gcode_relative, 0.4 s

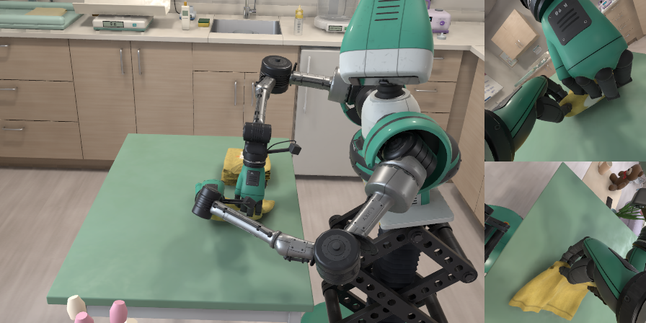R 403 69 69, 0 -45 -90, 11 89 -44, 1, tips 15 42 123, 21 59 126, 4 57 125, -12 52 122, -28 53 109. L 508 67 63, -1 -45 -89, -1 89 -45, 2, tips 18 -44 122, 21 -62 127, 3 -58 125, -12 -52 122, -27 -54 109. Base. Camera 439 1315 850, 0 -89 -46, -100 -2 3

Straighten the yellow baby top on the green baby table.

T1 G91 G1 X-0.3 Y14.3 Z-26.8 A-2.3 B0.1 C-0.1 S0.0
T2 G91 G1 X0.2 Y14.2 Z-26.1 A-2.1 B-0.2 C0.0 S0.0
